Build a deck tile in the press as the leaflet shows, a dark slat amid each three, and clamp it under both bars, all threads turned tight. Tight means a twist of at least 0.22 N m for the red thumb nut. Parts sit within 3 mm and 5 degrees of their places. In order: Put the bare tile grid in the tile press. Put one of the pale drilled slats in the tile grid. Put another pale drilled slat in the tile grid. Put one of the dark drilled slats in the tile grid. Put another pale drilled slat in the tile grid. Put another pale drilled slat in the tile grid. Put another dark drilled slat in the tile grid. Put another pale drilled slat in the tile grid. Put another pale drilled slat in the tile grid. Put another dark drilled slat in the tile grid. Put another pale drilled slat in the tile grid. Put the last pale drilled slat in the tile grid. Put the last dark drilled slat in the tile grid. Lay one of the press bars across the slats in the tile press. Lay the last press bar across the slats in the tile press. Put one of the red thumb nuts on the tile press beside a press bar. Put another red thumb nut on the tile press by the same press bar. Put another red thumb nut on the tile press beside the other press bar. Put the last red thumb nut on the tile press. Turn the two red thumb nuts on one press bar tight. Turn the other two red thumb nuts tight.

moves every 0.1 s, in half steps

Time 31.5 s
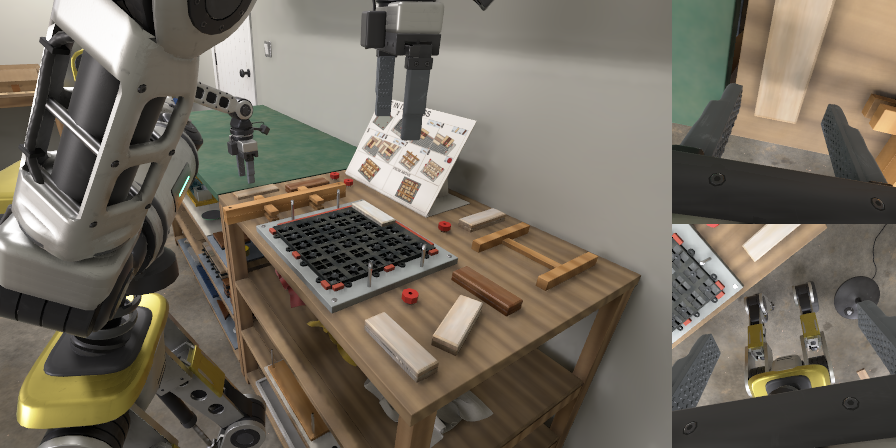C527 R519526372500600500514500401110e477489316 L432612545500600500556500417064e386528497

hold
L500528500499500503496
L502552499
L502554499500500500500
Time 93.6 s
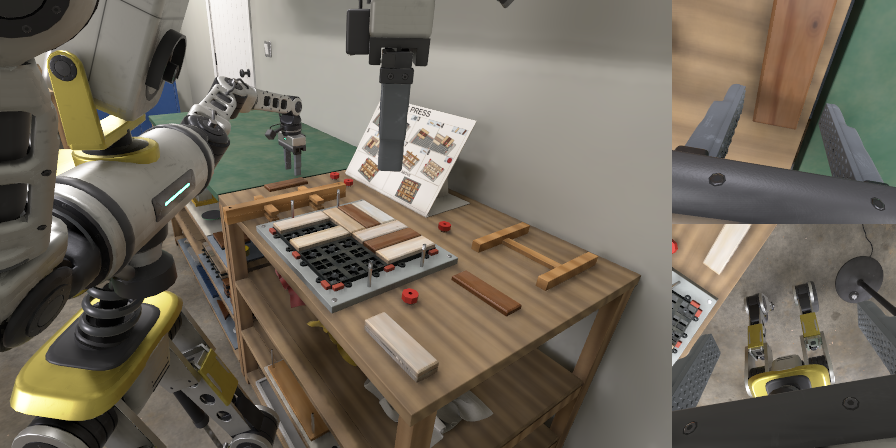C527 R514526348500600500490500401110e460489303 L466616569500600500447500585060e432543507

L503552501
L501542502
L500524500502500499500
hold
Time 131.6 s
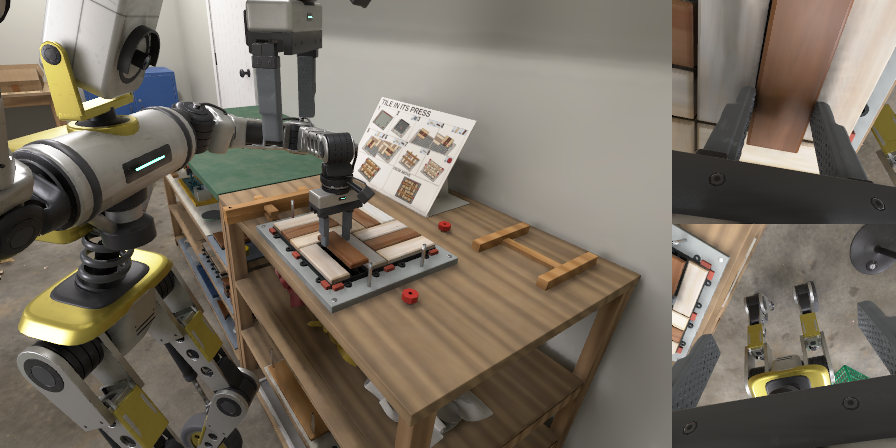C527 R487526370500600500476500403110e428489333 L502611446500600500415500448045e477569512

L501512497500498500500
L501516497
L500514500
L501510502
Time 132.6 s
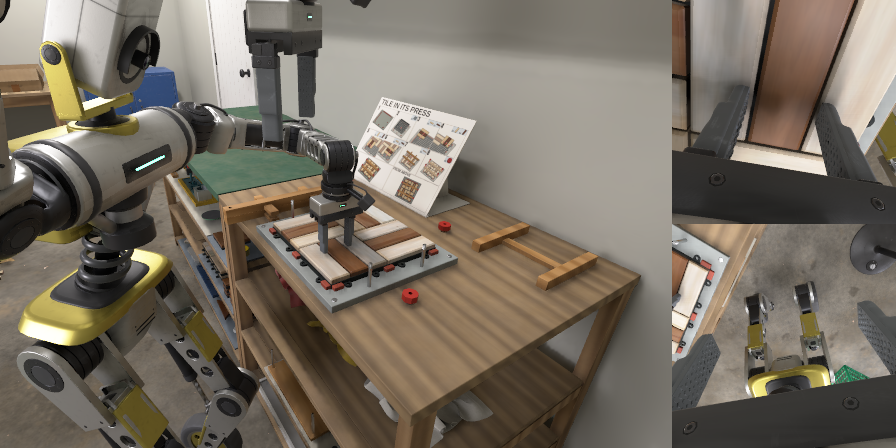C527 R487526370500600500476500403110e428489333 L502615446500600500415500447054e477570512

L499472503500502500500
L493444513500508500503
L482430543500526500500
L469436575500544500500
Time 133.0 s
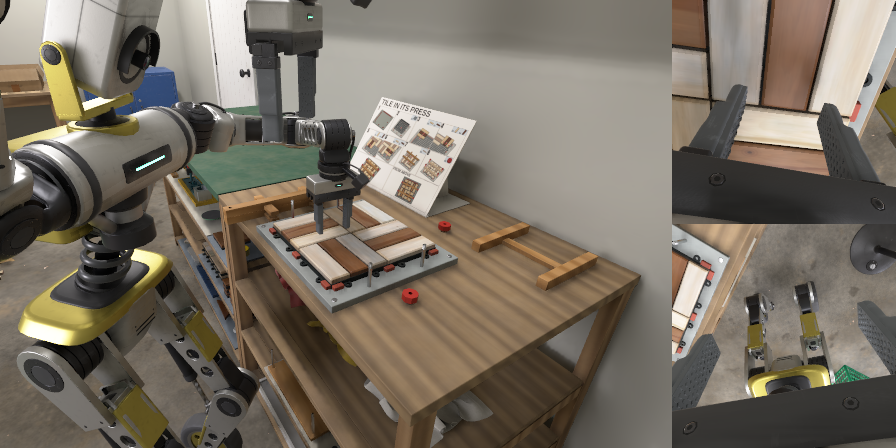C527 R488527370500600500476500403110e428489333 L500603452500600500409500459057e475566516

L458458601500558500500
L451484613500566500500
L448498617501570502500
L448500617501570502500
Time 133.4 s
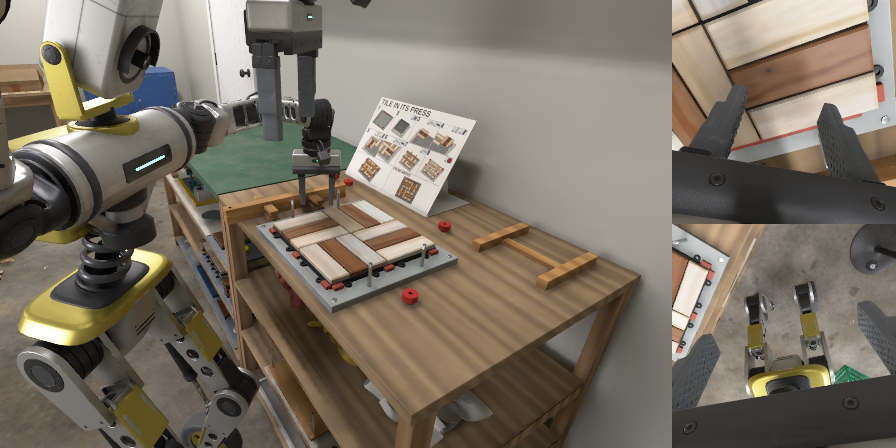C527 R487526370500600500476500403110e428489333 L489600477500600500400500507057e452555534

L449500619500570500500e347426541
L449498620500570500500
L449498619500572500500
L451502618502572499500
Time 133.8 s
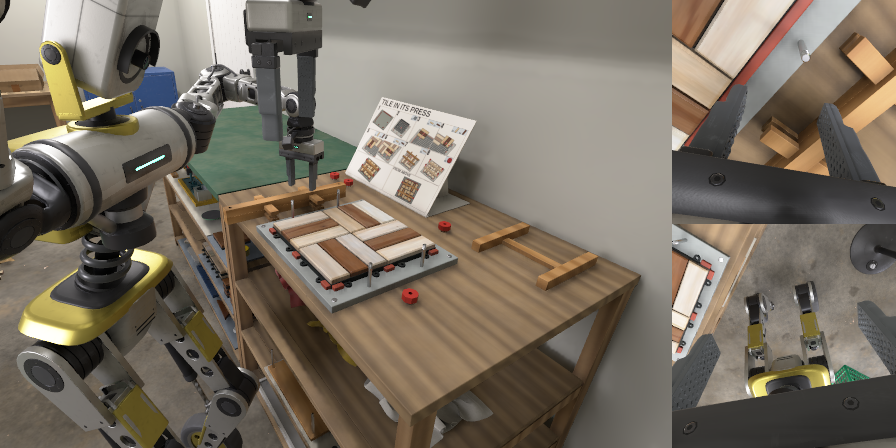C527 R487526370500600500476500403110e428489333 L479599499500600499414500551057e419540539

L453510613502568499500
L456518602502560499500e418488479
L468530573500544500500e452498486
L481536541501526502500
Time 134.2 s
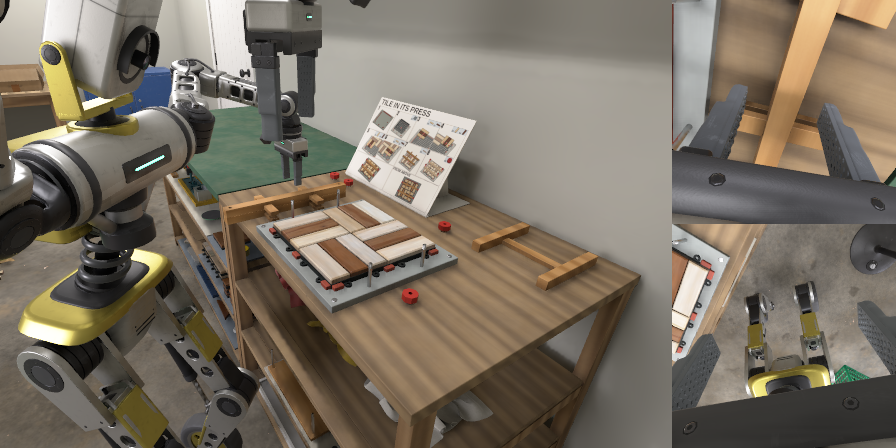C527 R487526370500600500476500403110e428489333 L470605521500600499444501583057e401535535

L493526517503512501500
hold
hold
hold
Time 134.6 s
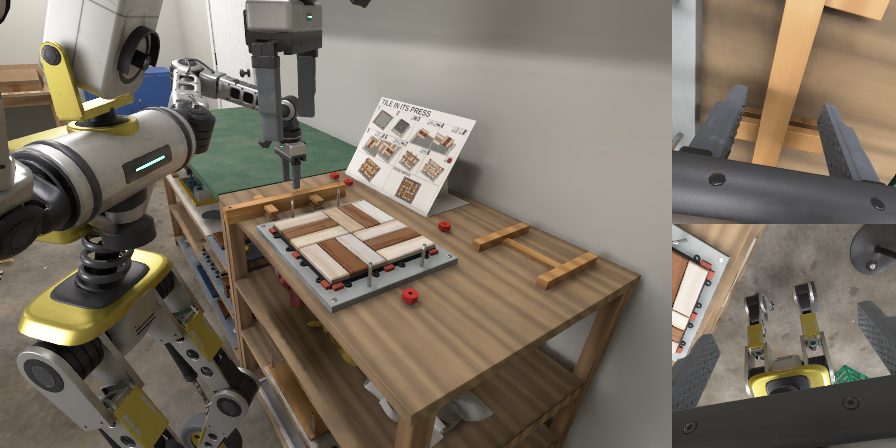C527 R487526370500600500476500403110e428489333 L469607522500600500447500585057e400535534

L503524501500500500491
L504548501
L502550499500498500500
L500540500
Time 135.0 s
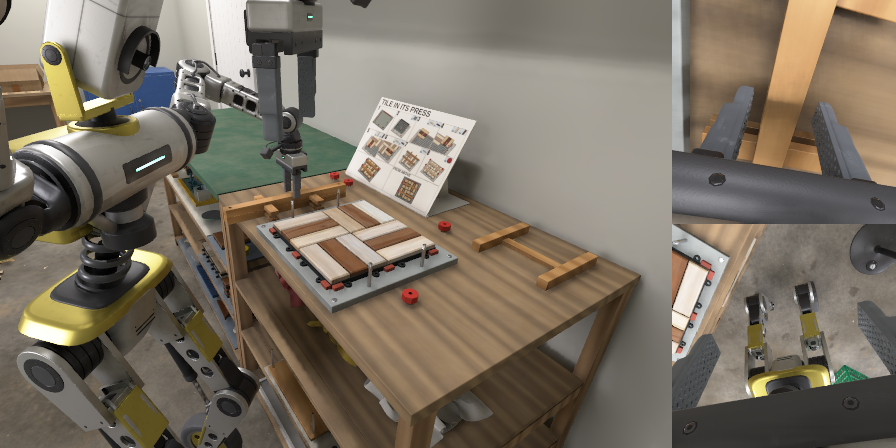C527 R488526370500600500476500403110e428489333 L470616522500600500446500584048e403536535

L500522500
hold
hold
L500500500500500500470
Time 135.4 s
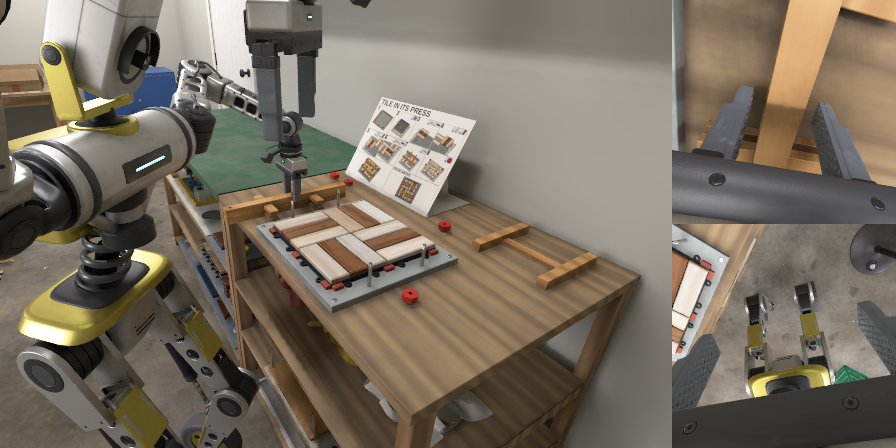C527 R487526370500600500476500403110e428489333 L470617522500600500446500584048e404536536

hold
hold
hold
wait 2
L500472500
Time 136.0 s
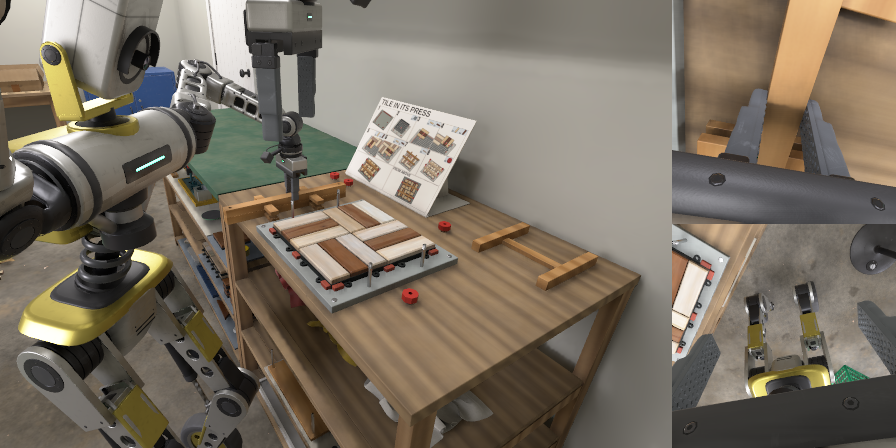C527 R488527370500600500476500403110e428489333 L470617522500600500446500584028e404536536

L503440497500498500500e482500495
L518418484500486500500
L539414469500470500500
L562444451500452500500
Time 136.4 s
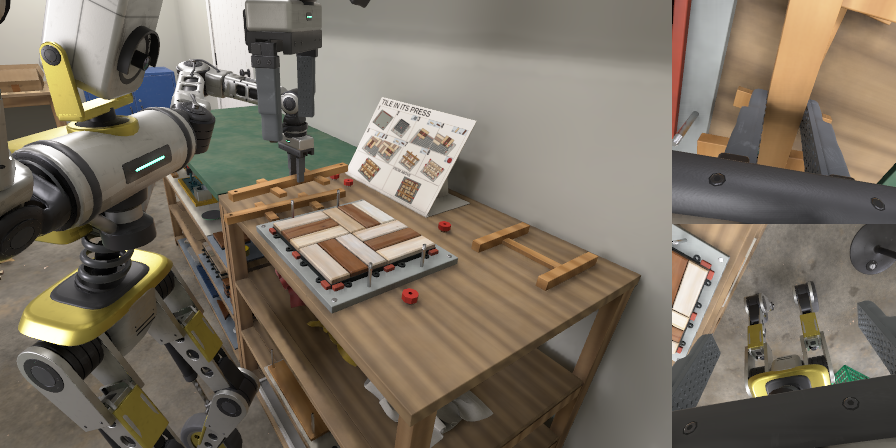C527 R487526370500600500476500403110e428489333 L476600518500600500433500575028e405536536

L581480437500436500500
L589498428500430500500
L591500428500428500500
L591500428499428498500
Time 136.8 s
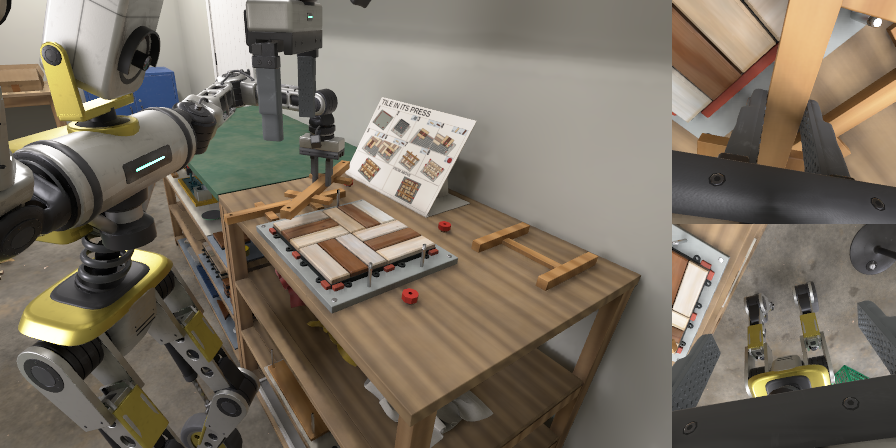C527 R488526370500600500476500403110e428489333 L495599503500600500405499531028e429543539

L589500428499428498500
L589500428500428500500
L589500428500430500500e614548454
L586500432499432498500e600536446
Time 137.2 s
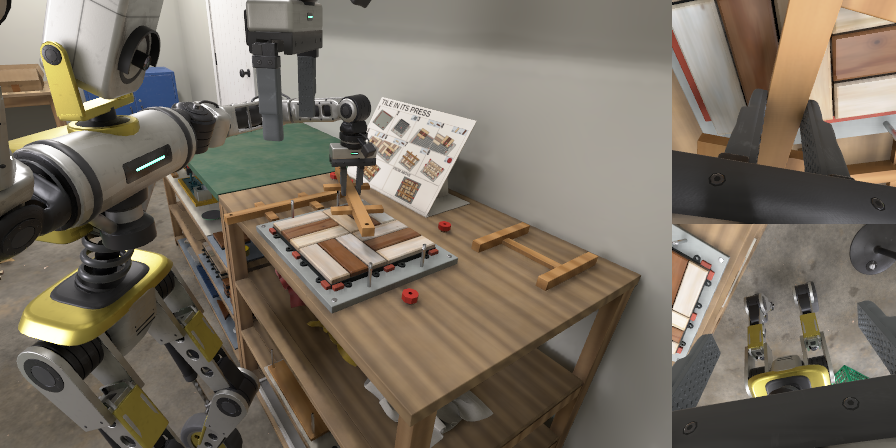C527 R488526370500600500476500403110e428489333 L514599487499600501403500478028e456556532

L579500436499436498500
L560512450499452498500
L541520469499468498500
L519514486499484498500
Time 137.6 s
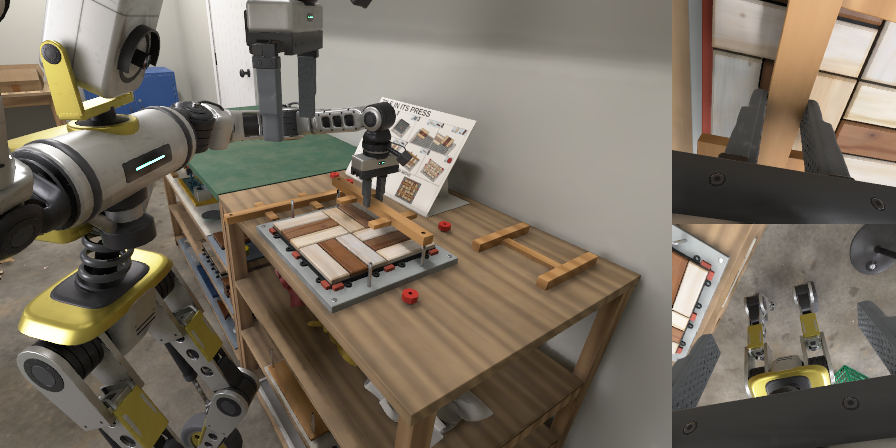C527 R488527370500600500476500403110e428488333 L526602478500600500415500447028e470562521

hold
hold
hold
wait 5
L500500500
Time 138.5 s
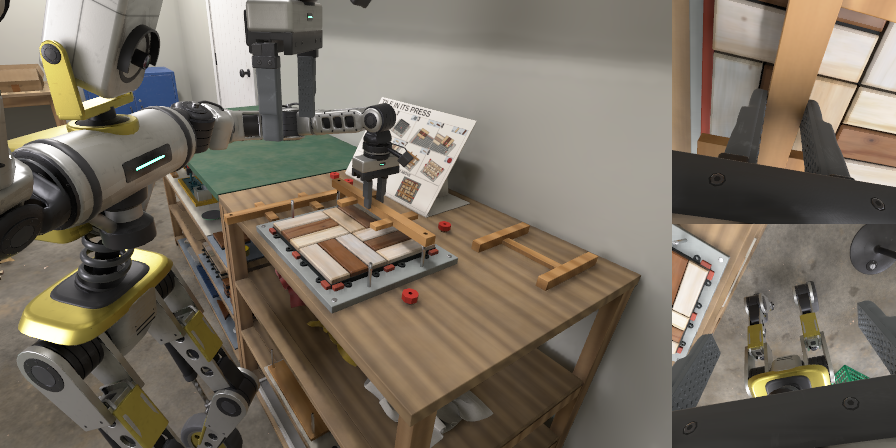C527 R488526370500600500476500403110e428489333 L526602478500600500415500447028e470562521

L500504500
L500508500498500501500
L500508500
L500506500
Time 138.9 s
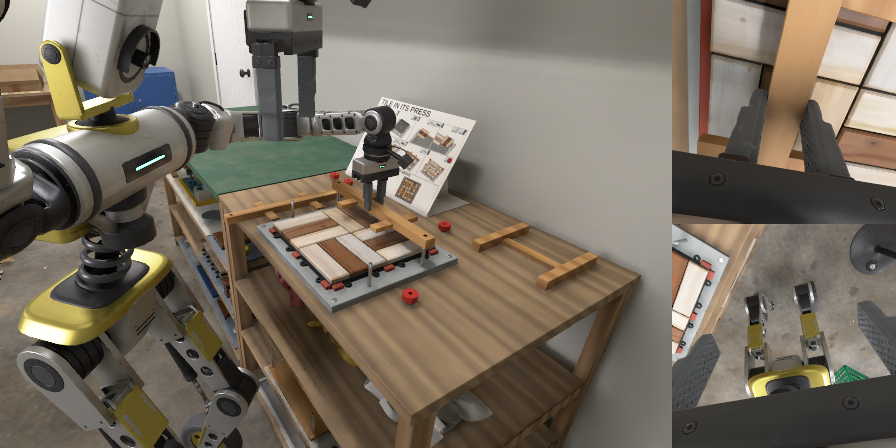C527 R488526370500600500476500403110e428488333 L526604478500600500415500447028e470562521

L499504498500498500500
L499504498
L500502500497502499500
L500502500
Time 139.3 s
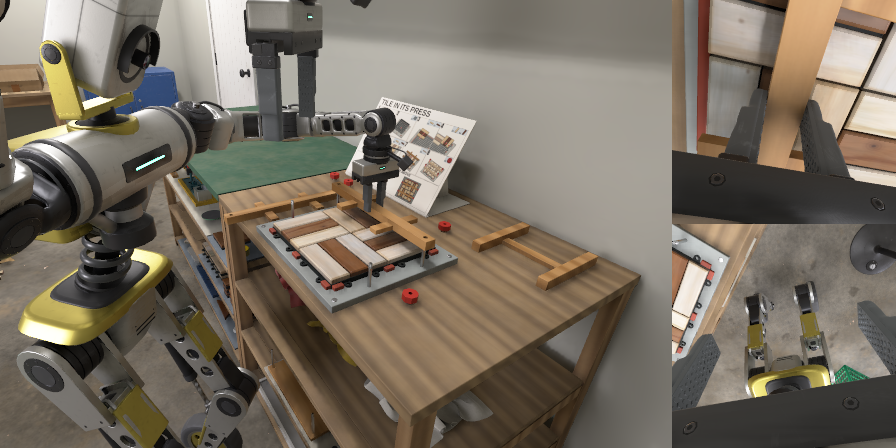C527 R487526370500600500476500403110e428489333 L526605478500600499415500447028e470563521

L500502500500500500500
L500504500
L500506500
L500506500
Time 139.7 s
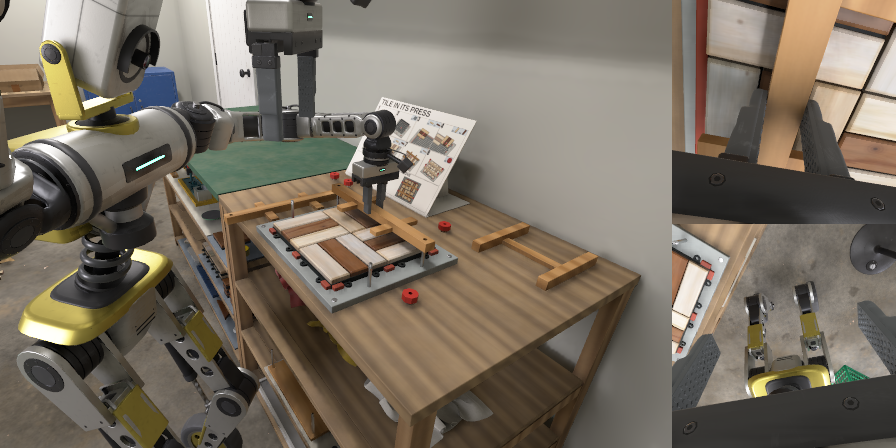C527 R488526370500600500476500403110e428488333 L526606478500600499415500447028e470563521

hold
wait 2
L500500500
L500504500
L498508501
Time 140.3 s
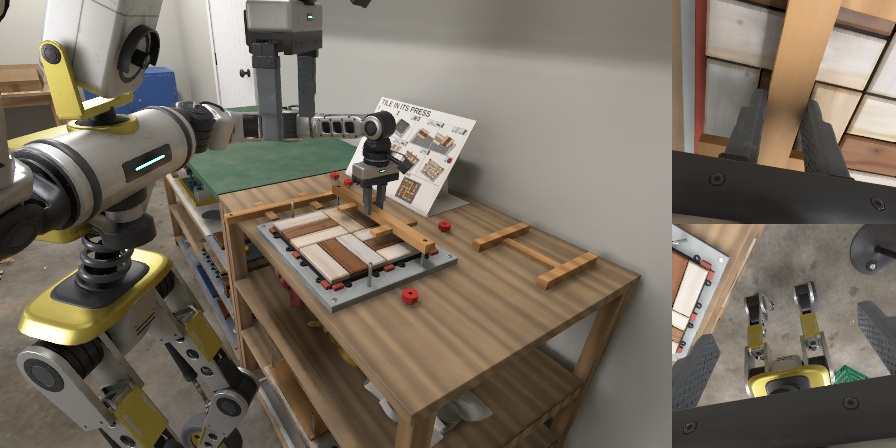C527 R487526370500600500476500403110e428488333 L526607478500600500415500447028e470563521

L499508498
L499510498
L500508500
L500508500
